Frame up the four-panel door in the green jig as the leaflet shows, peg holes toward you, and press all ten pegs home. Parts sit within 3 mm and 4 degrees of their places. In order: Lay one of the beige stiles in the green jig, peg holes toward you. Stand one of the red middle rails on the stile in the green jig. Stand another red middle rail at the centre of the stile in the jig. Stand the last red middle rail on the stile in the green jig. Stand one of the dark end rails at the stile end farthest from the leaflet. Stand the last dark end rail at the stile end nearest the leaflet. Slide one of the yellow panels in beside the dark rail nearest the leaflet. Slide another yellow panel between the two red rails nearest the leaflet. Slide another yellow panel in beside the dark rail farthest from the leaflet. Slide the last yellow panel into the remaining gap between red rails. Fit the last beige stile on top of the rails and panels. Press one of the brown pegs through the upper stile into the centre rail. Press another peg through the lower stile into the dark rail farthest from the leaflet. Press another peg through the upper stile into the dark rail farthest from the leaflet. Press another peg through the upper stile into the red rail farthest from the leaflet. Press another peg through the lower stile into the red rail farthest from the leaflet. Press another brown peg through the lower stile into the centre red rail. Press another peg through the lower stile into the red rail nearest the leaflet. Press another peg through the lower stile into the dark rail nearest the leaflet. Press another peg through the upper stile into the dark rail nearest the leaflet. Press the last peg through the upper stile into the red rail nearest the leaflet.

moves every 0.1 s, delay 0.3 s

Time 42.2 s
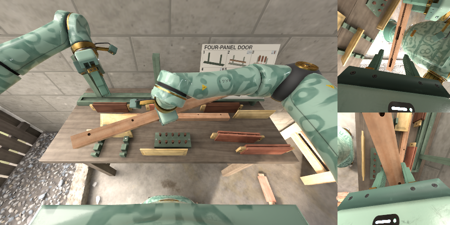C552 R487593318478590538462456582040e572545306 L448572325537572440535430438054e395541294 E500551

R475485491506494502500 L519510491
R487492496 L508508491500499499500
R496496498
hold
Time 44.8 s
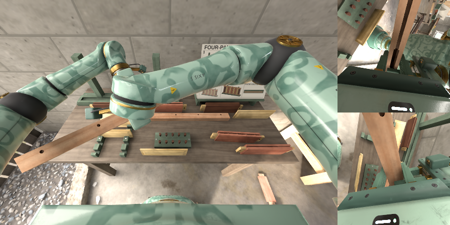C552 R466583312467582547454442567040e554534307 L475582316546559433534419453030e405560297 E500551

hold
hold
hold
R501498498
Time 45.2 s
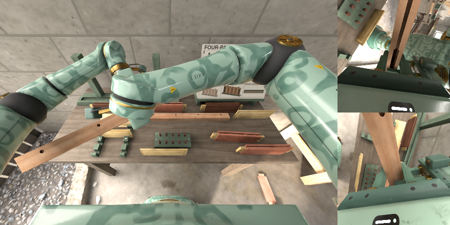C552 R466583312467582547454442567048e554534307 L475583316546559433534419452030e405560297 E500551

R505490494
R511483490 L500498500
R526481491499503498500 L501502503503502500500
R541484495499507496500 L502507506506504502500
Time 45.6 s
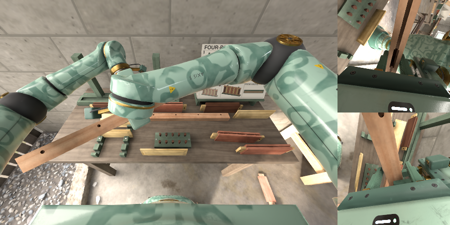C552 R466582311468582547453443568062e554533307 L475583316545560434535420451030e405560296 E500551

R551493503498510495500 L503512511510506503500
R556502508498511494500 L502515515513508504500
R557507509497511493500e539497494 L502516518515509505500
R557508507497511493500e539499492 L502517518515509505500
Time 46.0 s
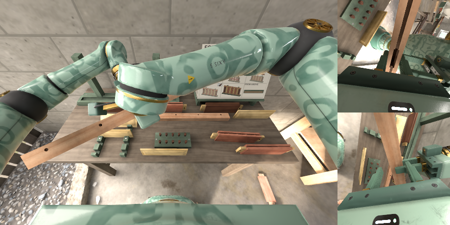C552 R477576309472583548455445570062e561527306 L476584317543563435534423447030e406559298 E500551

R558508503496512493500e539499490 L503518518515509504500
R558509500495512494500e541500487 L503518518516509504500
R557508497495511495500e542501484 L503517518516509505500
R557507493494511495500e542502481 L503515518515508505500
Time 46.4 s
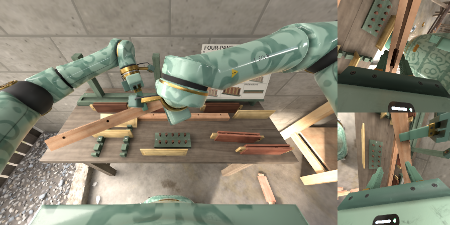C552 R500578312486587548462451578062e578525303 L476593324530578445530438428030e412554301 E500551

R557508490493511495500 L503516518515509504500
R557508490493511496500 L503515519515509504500
R557508489493510498500 L503516518515509505500
R557508489493510498500 L503515519516509505500
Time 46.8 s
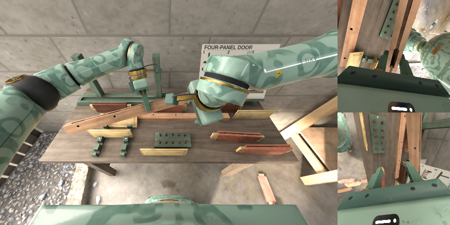C552 R524581311500591543472459587062e596525297 L477600332517591461522458412030e416552303 E500551

R556508489492510499500 L503514519516509504500
R554507489492510500500 L503513518514508504500
R554508487492509500500 L503511514512507503500
R554508485492509501500 L502507510509505502500
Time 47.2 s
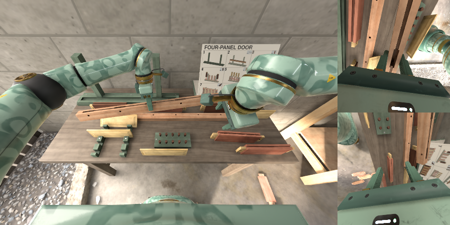C552 R548584307509594533484469594062e616528282 L478608341506598481511481402030e420552304 E500551

R552507482492509502500 L501503504
R552507479492509503500 L500500501
R550507477493508504500 L500498499501500500500
R550507474493508504500
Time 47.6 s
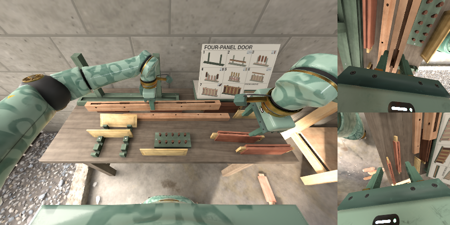C552 R571587302511597520497480598062e631533261 L479613347500600498500498400030e422553304 E500551

R548507473493508504500 L500498499
R545506474493507504500
R538505478495506504500
R527504484496505503500
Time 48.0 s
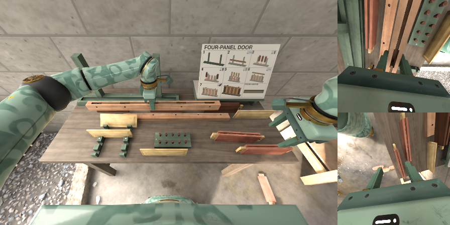C552 R593590293506599509510491599062e638540234 L480613348500600500500500400030e422553304 E500551

R515502491
hold
hold
hold
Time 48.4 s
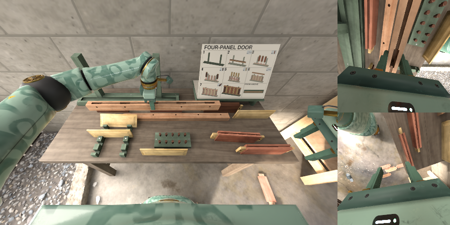C552 R608593284500600501519499598062e637544217 L480613348500600500500500400030e422553305 E500551

hold
hold
hold
L500497499
hold
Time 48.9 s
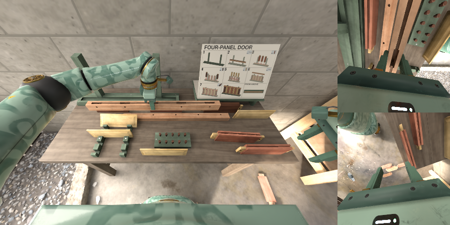C552 R610593284501600500520500598062e637544216 L480613348500600500500500400030e422553304 E500551

hold
L499498500
hold
B501501500
B504505500
B508510500
